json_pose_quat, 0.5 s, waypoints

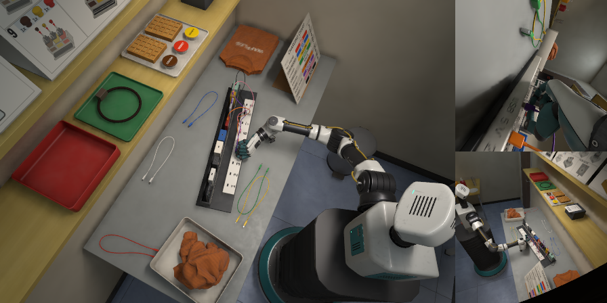R 516 -442 62, 93 4 -36, -4 100 1, 4, tips 17 33 107, 19 59 108, 6 45 63, -10 43 56, -22 42 51. Base. Camera 495 220 1352, 4 -45 -89, -99 -12 2
{"arm": {"position": [0.516, -0.442, 0.062], "rotation": [0.565, -0.015, 0.825, 0.015], "gripper": 0.004, "thumb": [0.017, 0.033, 0.107], "index": [0.019, 0.059, 0.108], "middle": [0.006, 0.045, 0.063], "ring": [-0.010, 0.043, 0.056], "little": [-0.022, 0.042, 0.051]}, "base": [0.000, 0.000, 0.000]}

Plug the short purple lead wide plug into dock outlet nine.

{"arm": {"position": [0.515, -0.442, 0.055], "rotation": [0.570, -0.030, 0.820, 0.049], "gripper": 0.000, "thumb": [0.018, 0.043, 0.102], "index": [0.020, 0.049, 0.103], "middle": [0.006, 0.045, 0.062]}}
